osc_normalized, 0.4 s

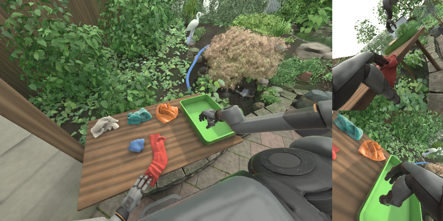R 440 -399 174, 0 0 -100, 100 0 0, 45, tips 16 16 124, 26 77 125, 6 78 125, -15 78 121. L 263 55 -13, 41 -44 -80, -53 60 -60, 94, tips 17 8 124, 29 -101 124, 6 -105 125, -17 -100 121. Base. Camera 125 -27 746, 64 -23 -73, -33 -94 0

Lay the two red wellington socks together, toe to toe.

[0.000, 0.000, 0.000, 0.000, 0.000, 0.000, 0.06, 0.000, 0.000, 0.000, 0.000, 0.000, 0.000, 0.000, 0.000, 0.000, 0.000, 0.000, 0.000, 0.044, -0.033, 0.003, -0.145, -0.128, -0.096, -0.67, 0.001, -0.022, -0.001, 0.002, 0.035, -0.001, 0.000, 0.063, -0.003, -0.001, 0.019, 0.000, 0.000, 0.000, 0.000]
